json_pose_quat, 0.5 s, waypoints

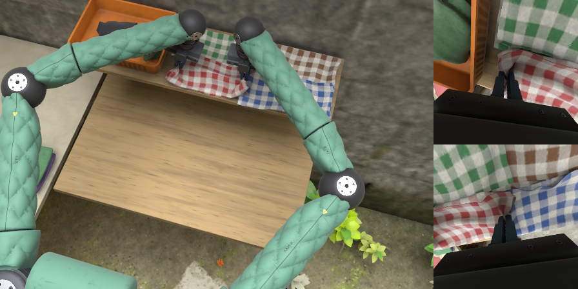R 901 -149 399, 0 0 -100, 1 -100 0, 4. L 898 70 384, 0 24 -97, 1 -97 -24, 8. Base. Camera -19 -317 1705, 45 12 -89, 28 -96 1
{"right": {"position": [0.901, -0.149, 0.399], "rotation": [0.000, -1.000, -0.004, 0.000], "gripper": 0.004}, "left": {"position": [0.898, 0.070, 0.384], "rotation": [0.122, -0.993, -0.003, 0.001], "gripper": 0.008}, "base": [0.000, 0.000, 0.000]}

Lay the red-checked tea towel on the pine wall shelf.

{"right": {"position": [0.900, -0.165, 0.399], "rotation": [-0.012, -1.000, -0.003, 0.001], "gripper": 0.030}, "left": {"position": [0.898, 0.080, 0.382], "rotation": [0.126, -0.992, -0.003, 0.002], "gripper": 0.023}}
